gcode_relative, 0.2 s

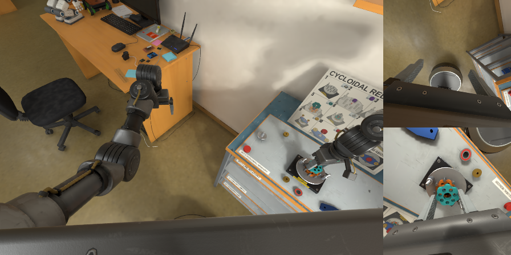R 355 -520 97, 0 0 -100, -7 100 0, 52. L 622 121 148, 0 0 -100, 0 -100 0, 110. Base. Camera 122 -4 767, 55 -3 -83, -5 -100 0

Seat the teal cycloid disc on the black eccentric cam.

T1 G91 G1 X-0.2 Y-0.1 Z-2.8 A0.0 B0.0 C0.0 S42.0
